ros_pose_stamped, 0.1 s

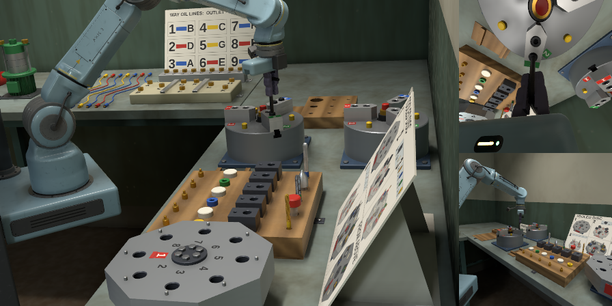R 581 -228 192, 0 -1 -100, 97 22 0, 7. Base. Camera -163 -1643 622, 37 86 -35, 90 -42 -9
pose: {position: {x: 0.5806, y: -0.2285, z: 0.1919}, orientation: {x: 0.623, y: 0.782, z: -0.003, w: 0.002}}
gripper: {position: 0.0074}
base: {forward: 0.0000, left: 0.0000, turn_left: 0.000}

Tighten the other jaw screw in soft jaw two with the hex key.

pose: {position: {x: 0.5795, y: -0.2276, z: 0.1899}, orientation: {x: 0.689, y: 0.725, z: 0.003, w: 0.002}}
gripper: {position: 0.0000}
base: {forward: -0.0001, left: -0.0001, turn_left: 0.000}
